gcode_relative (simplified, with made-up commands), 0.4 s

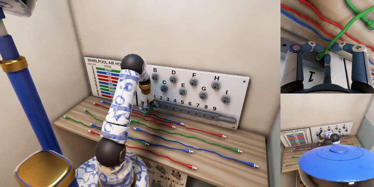R 602 130 947, 22 1 -98, -3 100 1, 25, tips 0 -21 133, 18 10 133, -16 10 132. Base. Camera -286 -366 1655, 73 46 -50, 50 -87 -7

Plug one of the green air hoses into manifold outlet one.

G91 G1 X-21.4 Y-15.8 Z23.1 A0.7 B0.3 C-5.1 S30.3
M100 (middle) -1.1 0.5 0.8
